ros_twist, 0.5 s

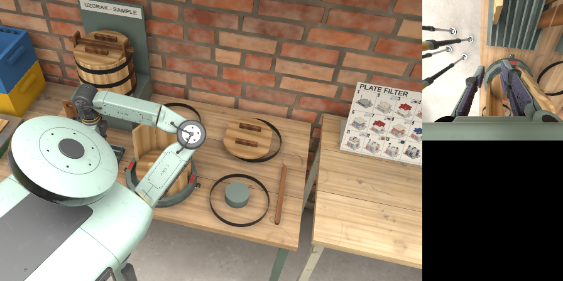R 419 278 260, 0 -1 -100, 90 44 0, 33. Base. Camera -174 -586 1423, 56 36 -75, 57 -82 3

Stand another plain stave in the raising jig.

twist: {linear: {x: -0.078, y: 0.202, z: -0.017}, angular: {x: 0.00, y: 0.01, z: -0.16}}
gripper: {position: 0.033}
cmd_vel: {linear: {x: 0.000, y: 0.000}, angular: {z: 0.000}}
